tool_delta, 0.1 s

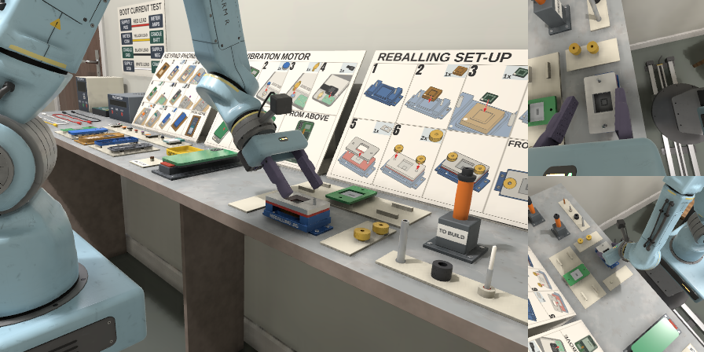R 37 177 563, 49 70 -52, -72 -1 -69, 58. Camera 237, 0 27 96, 100 -2 0

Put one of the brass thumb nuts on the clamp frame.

R525488509500481501471
